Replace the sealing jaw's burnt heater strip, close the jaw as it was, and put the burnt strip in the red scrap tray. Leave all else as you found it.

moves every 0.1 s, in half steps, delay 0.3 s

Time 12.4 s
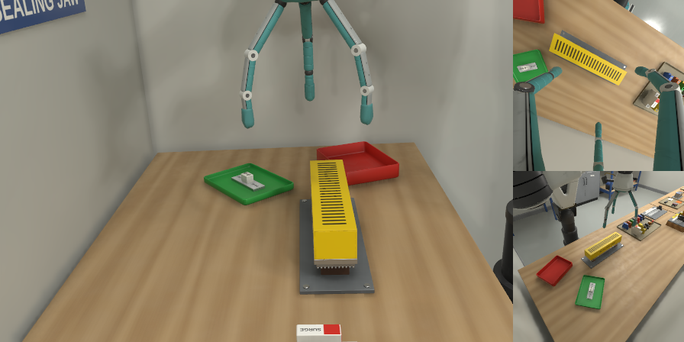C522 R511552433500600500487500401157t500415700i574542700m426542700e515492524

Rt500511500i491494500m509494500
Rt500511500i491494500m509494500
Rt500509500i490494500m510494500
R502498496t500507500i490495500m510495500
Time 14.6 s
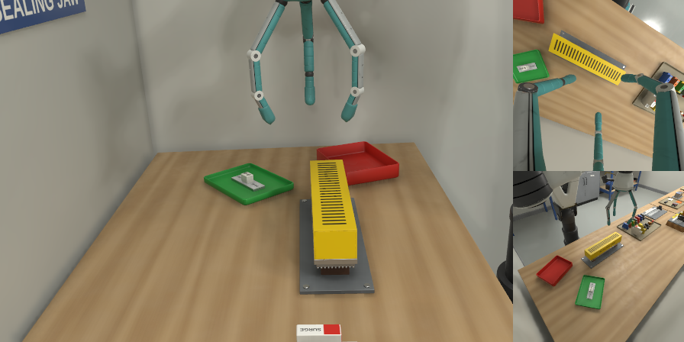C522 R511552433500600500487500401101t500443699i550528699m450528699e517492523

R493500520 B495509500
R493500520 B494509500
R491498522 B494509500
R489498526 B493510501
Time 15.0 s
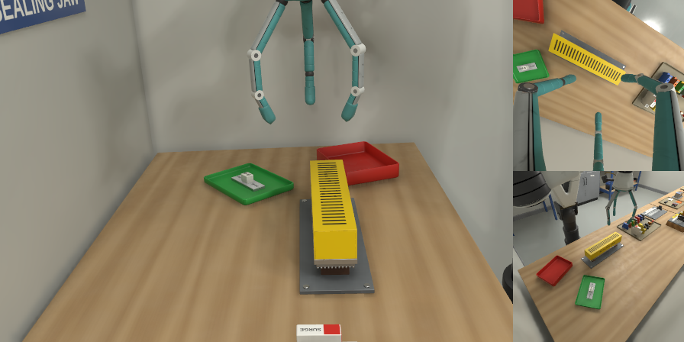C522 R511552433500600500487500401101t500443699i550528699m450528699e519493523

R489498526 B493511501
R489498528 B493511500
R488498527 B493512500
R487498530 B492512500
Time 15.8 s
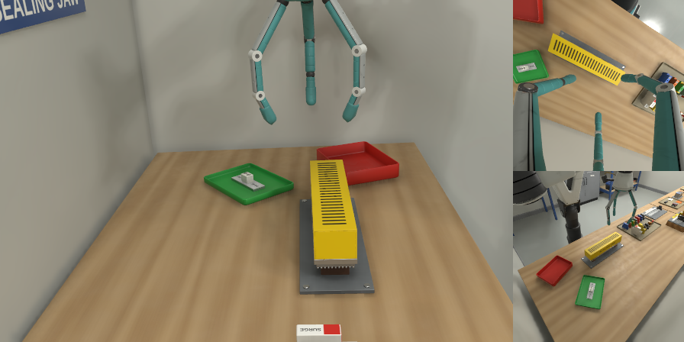C522 R512552432500600500487500401101t500443699i550528699m450528699e526494521

R485498534 B491514500
R487498535 B490514501
R485498536 B490515501
R483498538 B490515500
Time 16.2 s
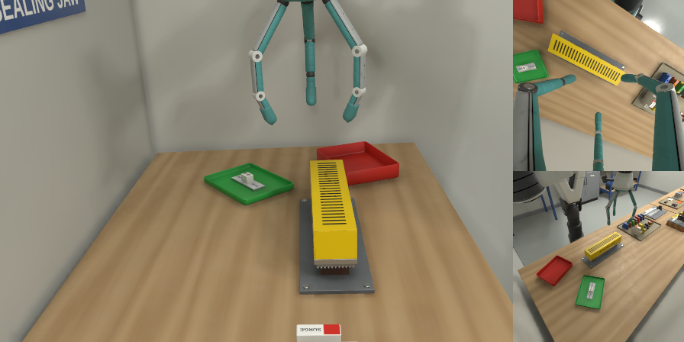C522 R512552432500600500487500401101t500443699i550528699m450528699e531494520

R485498536 B491515500
R483498538 B491515500
R485498539 B490516500
R485498539 B490516500
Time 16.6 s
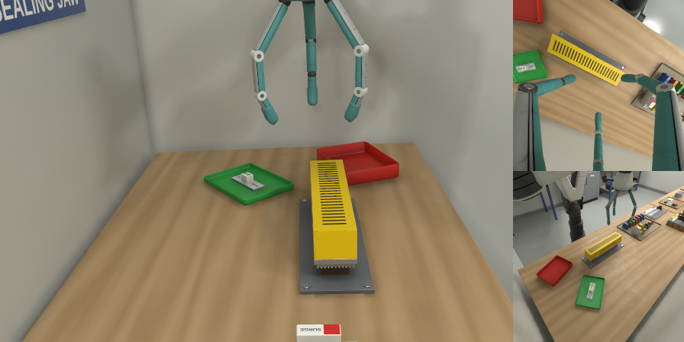C522 R512552432500600500487500401101t500443699i550528699m450528699e537495518

R486498538 B490515500
R483498538 B491515500
R483500540 B490515501
R485498539 B490516501
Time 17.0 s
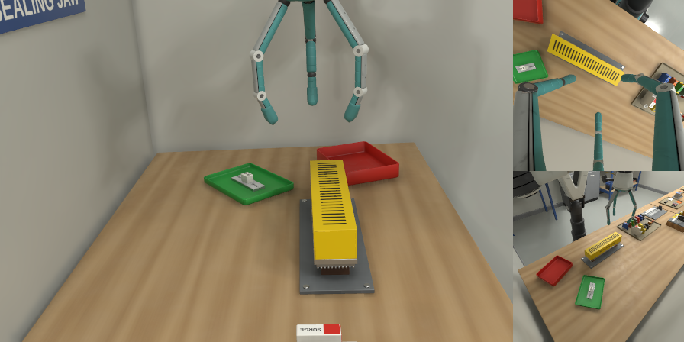C522 R512552432500600499487500401101t500443699i550528699m450528699e543496516

R485498536 B490515500
R485496536 B491515500
R483498538 B491515500
R483498538e520494523 B491515500
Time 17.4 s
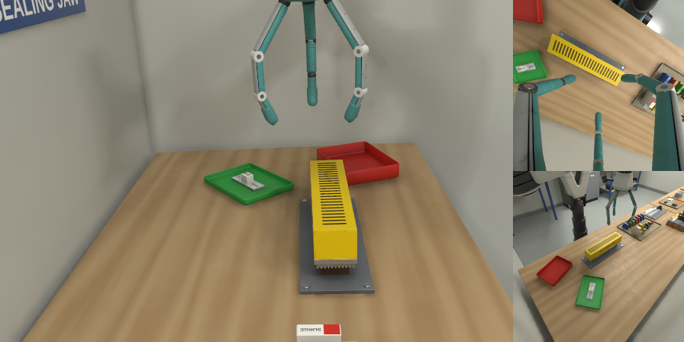C522 R512552432500600500487500401101t500443699i550528699m450528699e549496514

R486498535e520494523 B491514500
R487498532e518496521 B491514500
R488500534e517502520 B491513500
R486498535e517506520 B492513500
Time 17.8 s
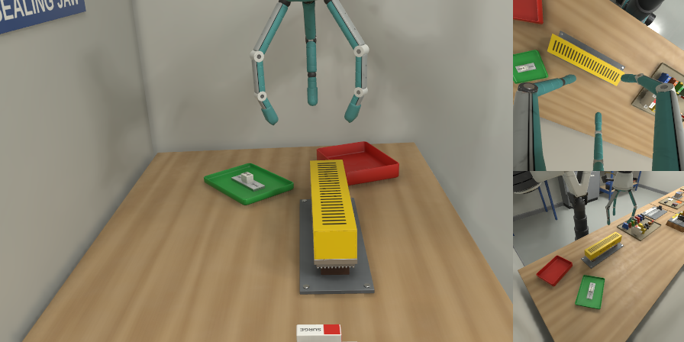C522 R512552432500600500487500401101t500443699i550528699m450528699e555497511

R487496532 B492513501
R487498532 B492513501
R488498527 B492512500
R489498526 B493511500
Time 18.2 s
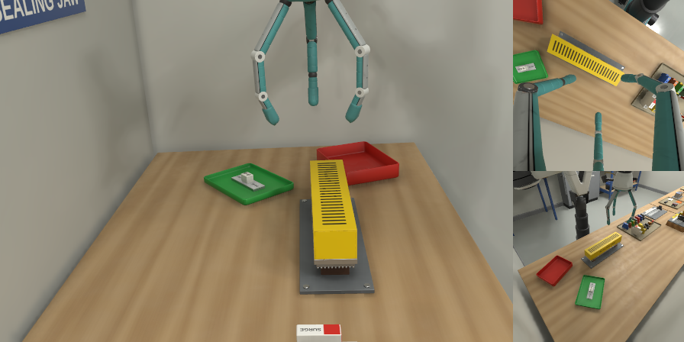C522 R513552432500600500487500401101t500443699i550528699m450528699e560496508

R489498526 B493510500
R489498526 B494510500
R491498524 B494510500
R491496522 B494509500
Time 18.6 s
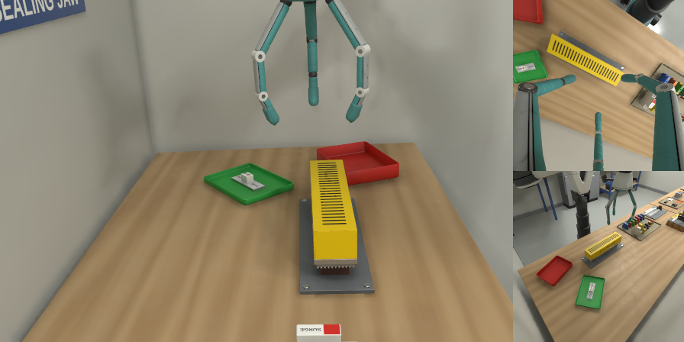C522 R513552432500600500487500401101t500443699i550528699m450528699e565497505

R492498519 B494508500
R493496518 B495508500
R494498519 B496507500
R494498515 B496506500
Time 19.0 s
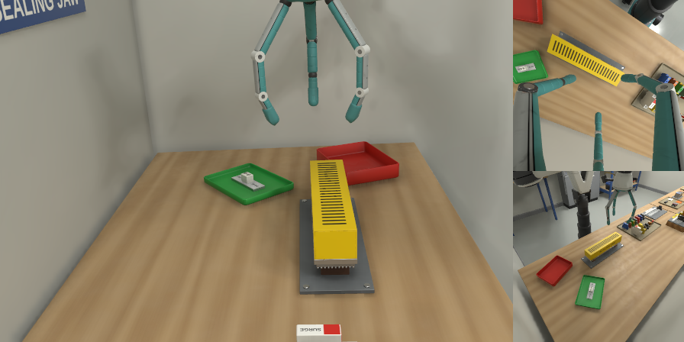C522 R513552432500600500487500401101t500443699i550528699m450528699e568497502

R495498514 B497505500
R497498512 B497505500
R497498510 B497504500
R498498507 B498504501
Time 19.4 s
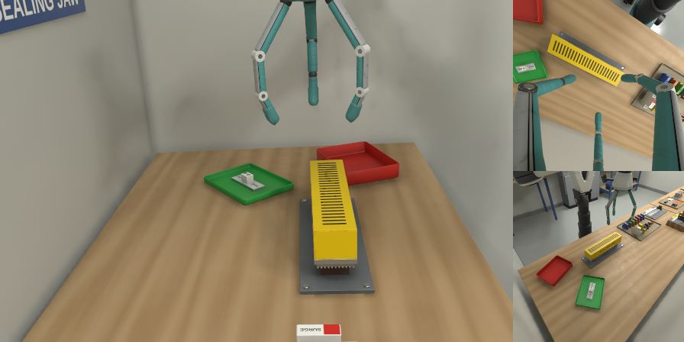C522 R513552432500600500487500401101t500443699i550528699m450528699e571497500

R498496504 B499503500
B499502500
R500498500
hold
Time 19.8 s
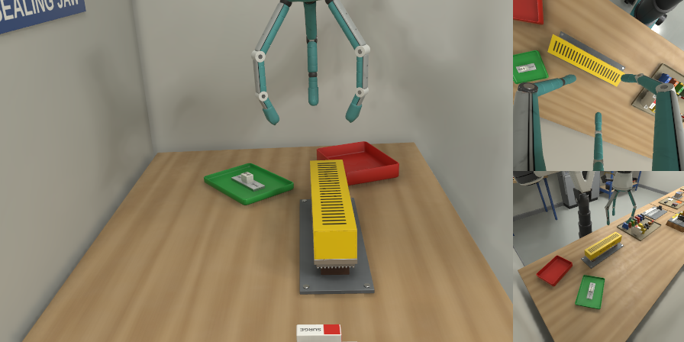C522 R513552432500600500487500401101t500443699i550528699m450528699e573498499

hold
hold
hold
R505508506500526500500
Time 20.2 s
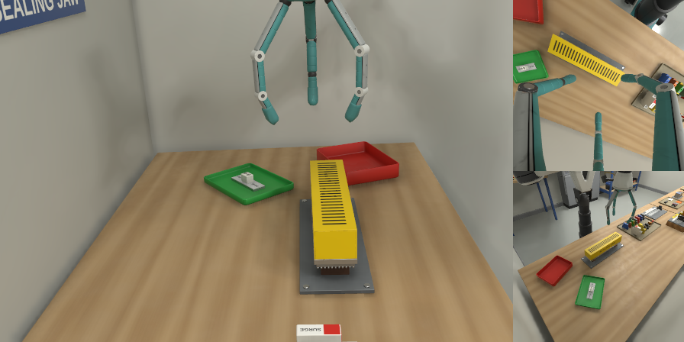C522 R512552432500600500487500401101t500443699i550528699m450528699e573498499

R506518515500554500500
R508528524500578500500
R508532527500586500500
R508532524500590500500
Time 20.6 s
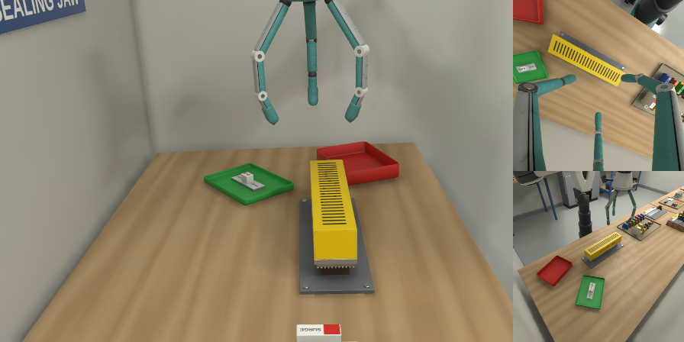C522 R512552433500600500485500401101t500443699i550528699m450528699e573498499

R508532524501590502500
R508532524503590500500e520510517
R508534524500590500500e524512519
R508534524500590500500e523510518
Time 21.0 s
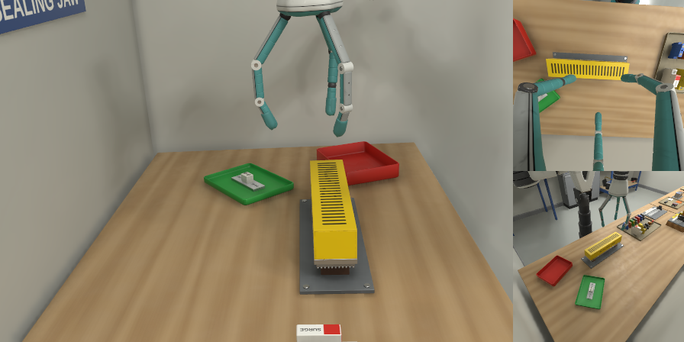C522 R513558437500600500442500419101t500443699i550528699m450528699e576500502

R508536524500590500500
R507536520500588500500
R505536516500582500500
R504530509500558500500
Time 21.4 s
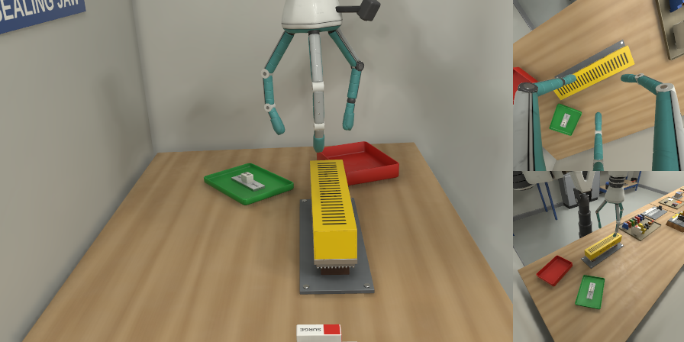C522 R514564442500600500409500459101t500443699i550528699m450528699e580502505

R504522505
R503514498
hold
R502502496
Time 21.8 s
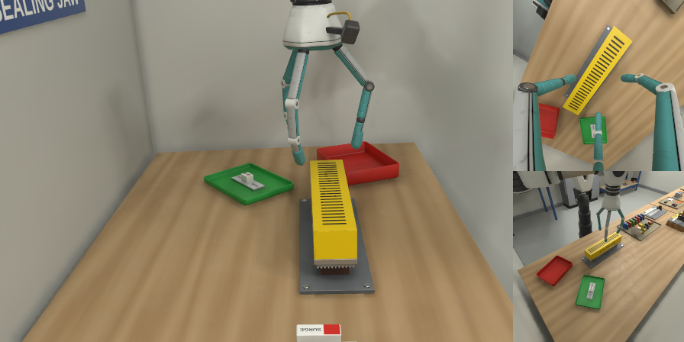C522 R515569445500600500400500500101t500443699i550528699m450528699e582505507

R502500499
hold
hold
hold
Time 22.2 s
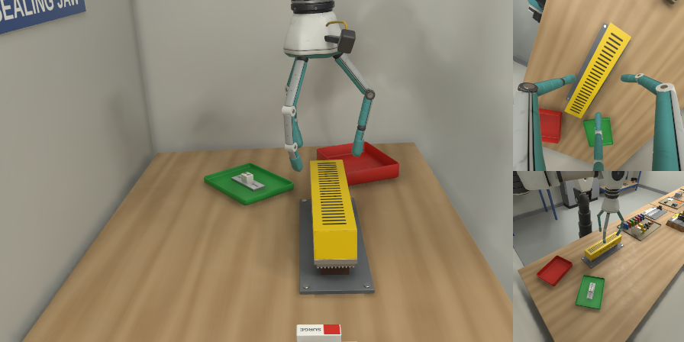C522 R515572445500600500400500509101t500443699i550528699m450528699e583506507

hold
R503516498
R502536499
R502564499
R502582499
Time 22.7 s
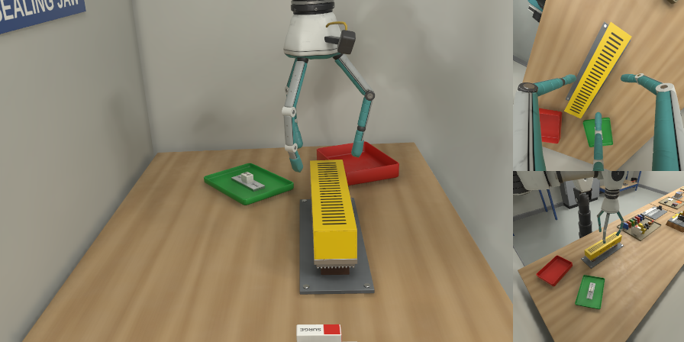C522 R515572445500600500400500508101t500443699i550528699m450528699e583506507

R502582496e504530499
R503572498
R503550498
R502532499
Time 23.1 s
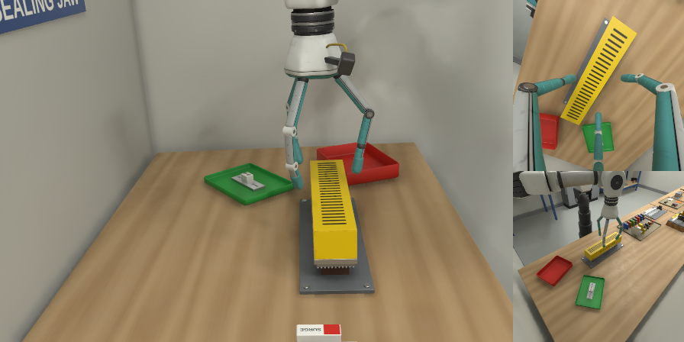C522 R515579446500600500400500508101t500443699i550528699m450528699e583510507

hold
R500504497
hold
Rt500503500i497499500m503499500
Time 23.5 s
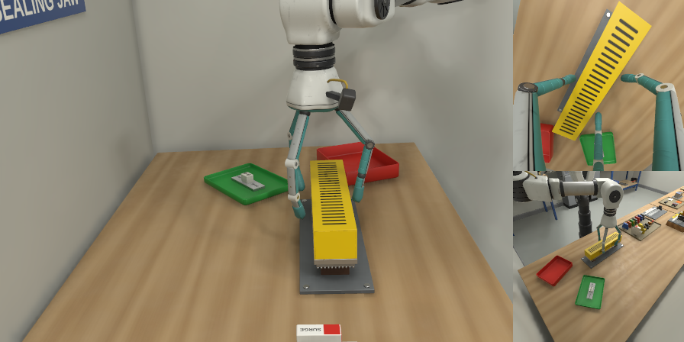C522 R515591446500600500400500508101t500443699i550528699m450528699e583514506

Rt500505500i495498500m505498500
Rt500505500
Rt500505500i496497500m504497500
Rt500505500i496497500m504497500
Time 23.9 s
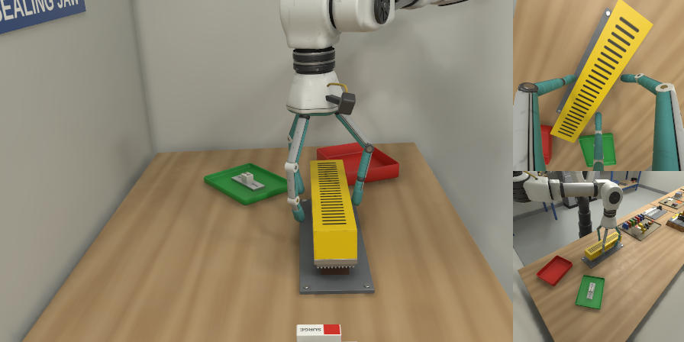C522 R515592446500600500400500508098t500445699i548528699m452528699e583514506

Rt500500501i496497500m504497500
Rt500499500i496498500m504498500
Ri496498500m504498500
Ri496498500m504498500
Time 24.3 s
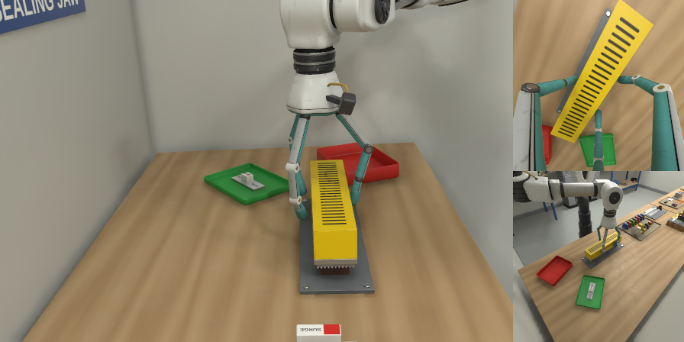C522 R515592445500600500400500508087t500449699i543524699m457524699e583514506

Ri496498500m504498500
Ri496498500m504498500
Ri496498500m504498500
Ri496498500m504498500
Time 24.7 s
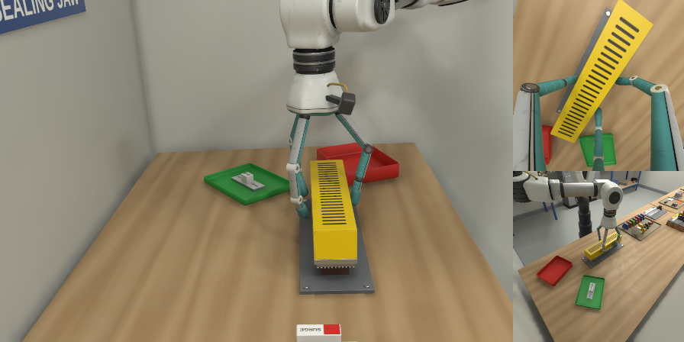C522 R515592446500600500400500508081t500447699i538522699m462522699e583514506

Ri496497500m504497500
Ri496497500m504497500
Ri496497500m504497500
Ri496498500m504498500
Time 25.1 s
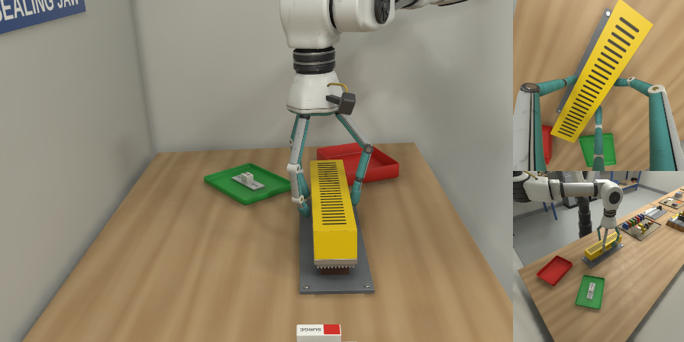C522 R515592445500600500400500508074t500447699i533519699m467519699e583514506

Ri496498500m504498500
Ri496498500m504498500
Ri496497500m504497500
Ri501500500m504497500
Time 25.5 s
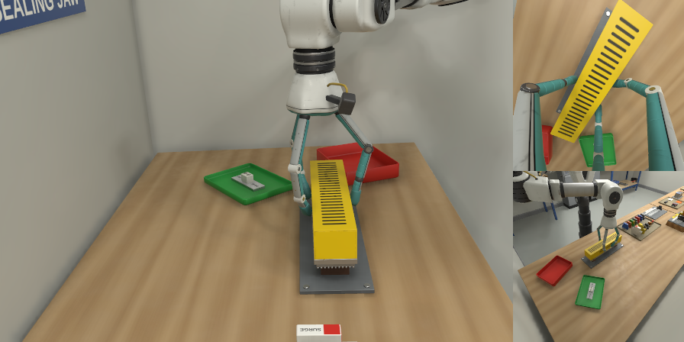C522 R515592445500600500400500508066t500447699i529517700m471517700e583514506

Ri501500500m504497500
Rm505497500
Rm505496500
Rm505496499
Rm505495499
Rm506495499
Rm505495499
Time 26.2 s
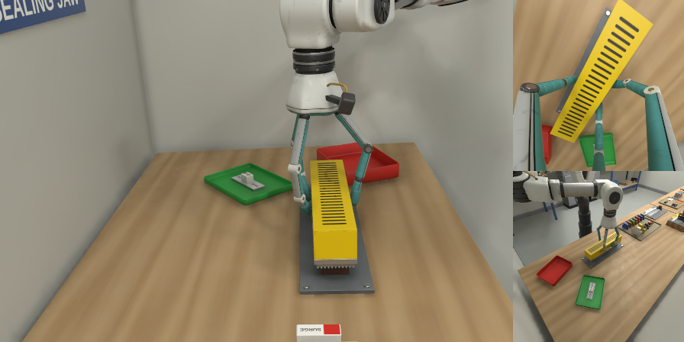C522 R515592446500600500400500508062t500447699i527516700m477515700e583514506

Rm505495499
Rm505495499
hold
hold
Rm505494499
hold
Rm505494499
Rm506494499
hold
hold
Rm506493499
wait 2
Rm507492498
hold
Rm507492498
hold
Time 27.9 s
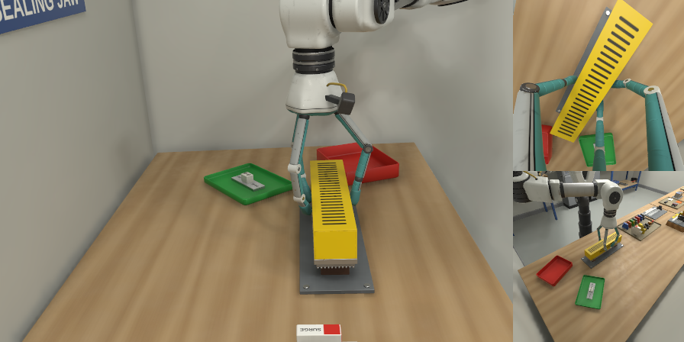C522 R515592446500600500400500508058t500447699i527516700m483514701e583514506

Rm507492498
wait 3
Rm507492498
hold
Rm507491498
Rt500515499i483490495m519484491
Rt500530495i465480486m535475480
Rt500543491i455473478m547467470
Rt500544490i469475484m535467476
Rt500547489i477472487m529464479
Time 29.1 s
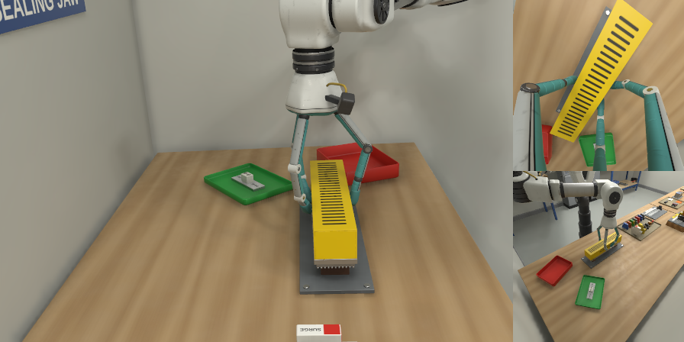C522 R515592446500600500400500508049t500448699i520514698m490513700e583514506

Rt500544490i478471487m528463479
Ri479470486m527462479
R504492495
R505486496i480470486m525461479
R505478496i481470487m524461479
R505470496i482469487
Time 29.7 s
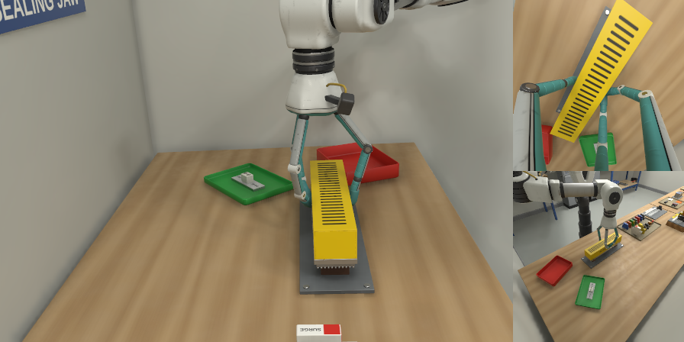C522 R515592446500600500400500509039t500449699i508513696m500512697e583514506

R505458494i483469487m523460480
R505452496i484469487m521460480
R503448498
R506446501i485469488m519460481
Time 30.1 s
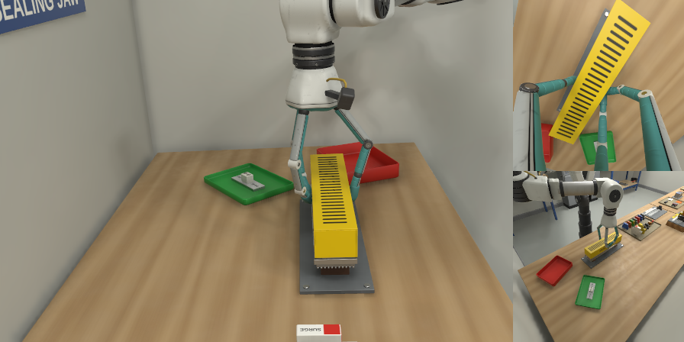C522 R515590446500600500400500509039t500449699i509512696m500512697e584514507

R505456504m517460482
R505468506i485469487m516459482
R504480509i485468487m514459483
hold
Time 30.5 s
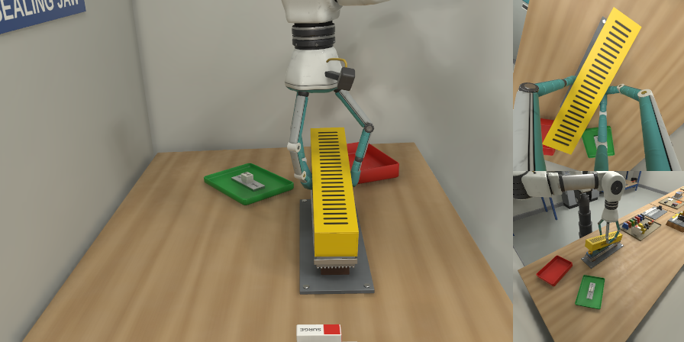C522 R515583444499600500400499510040t500448699i511511697m502511697e583511507

Rt500548490i485470488m511462485
hold
hold
hold
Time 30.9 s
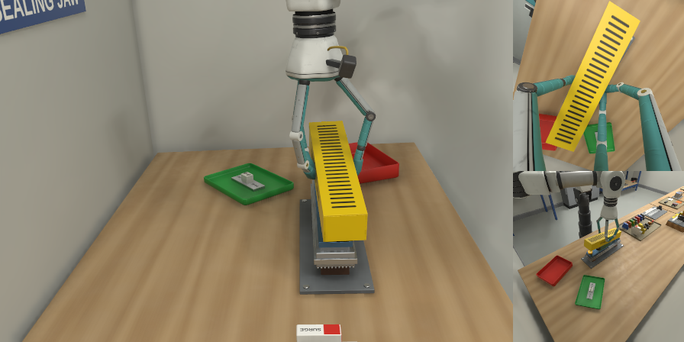C522 R515580446500600500400500509039t500445698i512508697m504509696e584510507

hold
hold
R502494499i484470487m509463485
hold
hold
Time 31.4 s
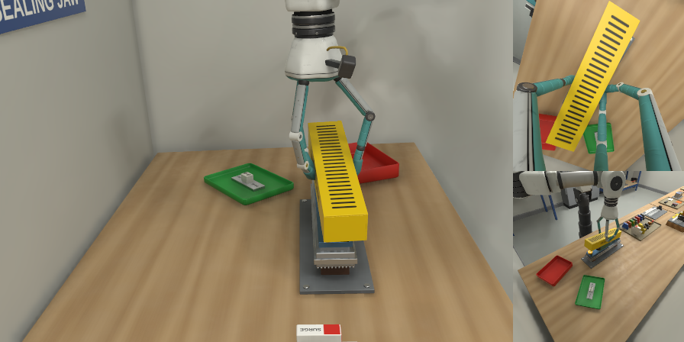C522 R515580445500600500400500508039t500445698i512508697m504508697e583510507

R502496496
hold
R502496496
hold
R503494498m508463486
R500478497
R496464498
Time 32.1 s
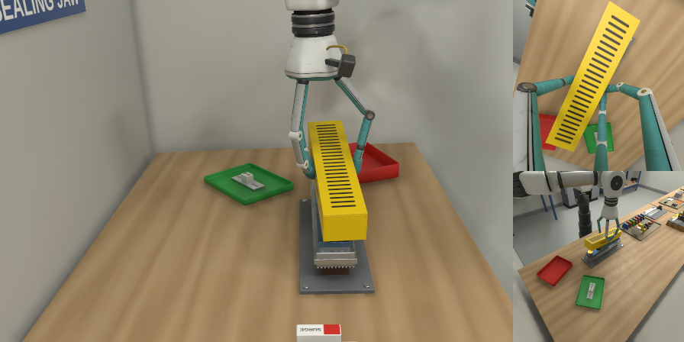C522 R515580445500600500400500508039t500445698i512508697m503508697e583509507

R478456497500502500500
R456460498
R430476497500504500500
R416496498e454498462
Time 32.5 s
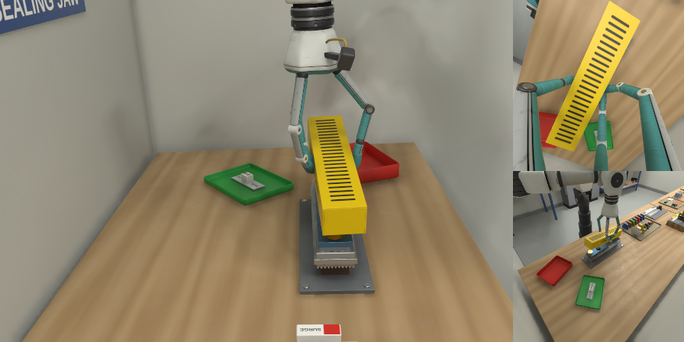C522 R515577445500600500400500508039t500445698i512508697m503508697e583509507

R414520499e449504456
R419540498501504502500i483470487m507463487e456512458
R426564498501504502500
R433582498501504502500
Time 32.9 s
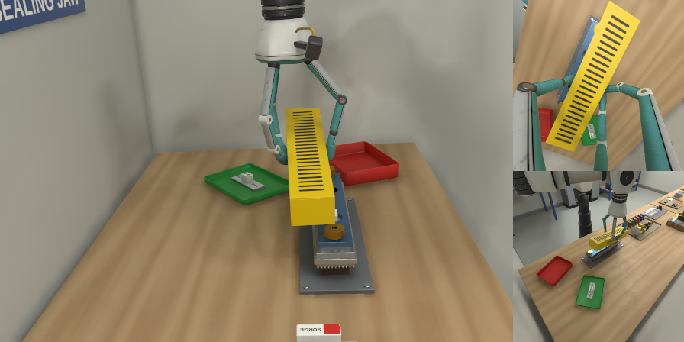C522 R503574445501600500401501510039t500445698i512508697m503508697e577507502

R444598499501504502500
R456602498501504502500
R473594498
R489574498
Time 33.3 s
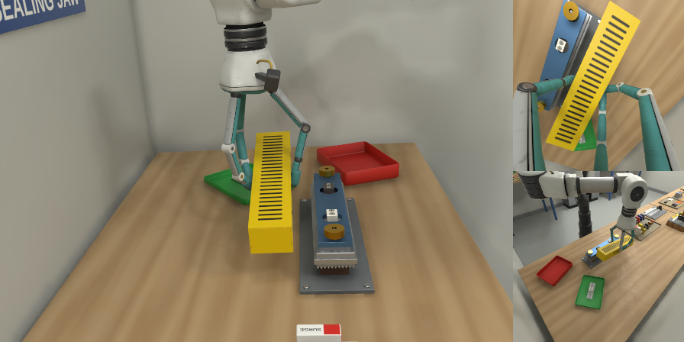C522 R491585445501600500401501512039t500445698i512508697m503508697e569510494

R499550498
R502530499t500537494i483483491m509475491
R502514499t500513499i496492498m503492498
R500506497t500499500i501500500m500501500
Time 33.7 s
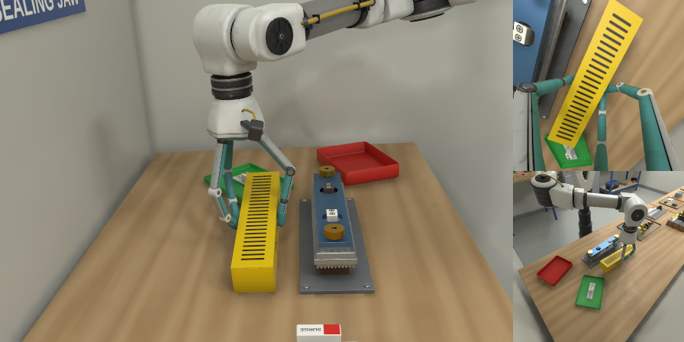C522 R486600445501600500401501514039t500445698i512508697m503508697e566518489

Ri502500500m500500499
Rt500499500i502501500m499501499
Rt500499500i502501500m498501500
Rt500496501i508503501m492502501
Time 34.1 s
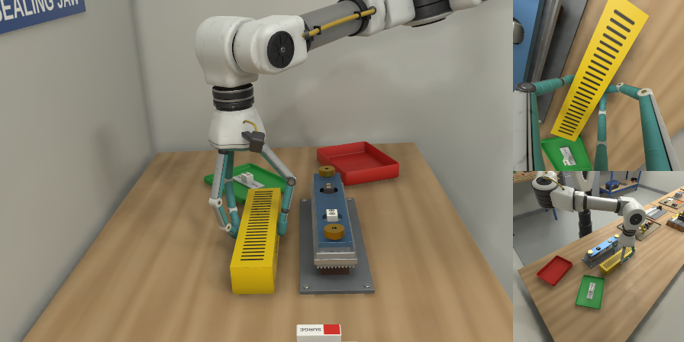C522 R485603445500600500401500514042t500443698i513509697m502510698e566520488

Rt500490501i520510502m477506502
Rt500486501i528515502m469509502
Rt500485500i527515501m466513501
Rt500487500i520511500m469514500
Rt500494500i511506500m477511500
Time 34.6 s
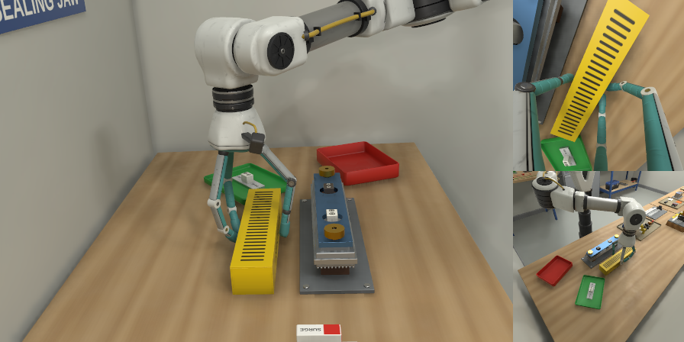C522 R485604445500600500401500514056t500437699i522514698m492512698e566520488

Rt500499500
Rt500503500
Rt500504500
Rt500505500i501500500
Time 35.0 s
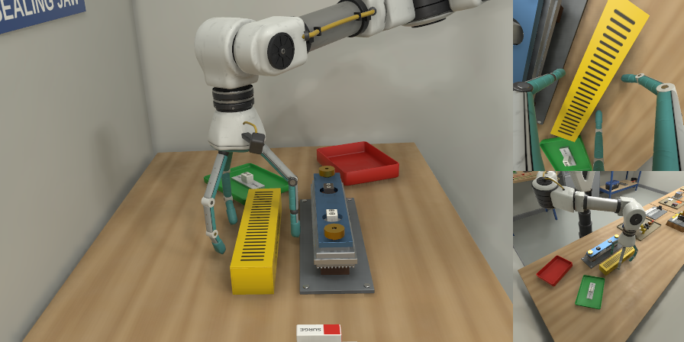C522 R486604445500600500401500514117t500420699i551530699m452528699e566520488

Rt500505500
Rt500504500
Rt500504500
Rt500504500
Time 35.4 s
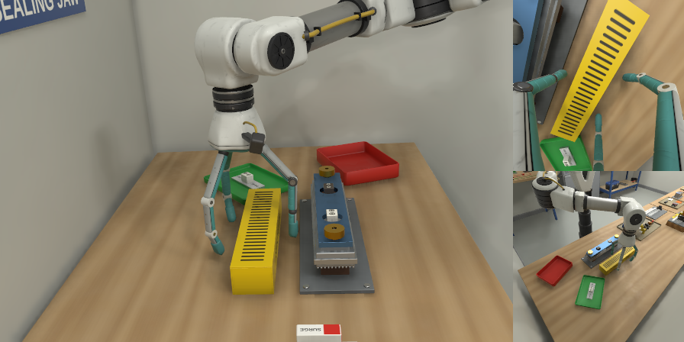C522 R486604445500600500401500514118t500425699i553530699m447530699e566520488

Rt500505500
Rt500504500
Rt500504500
R503492498t500504500e498492501
R503484498t500504500
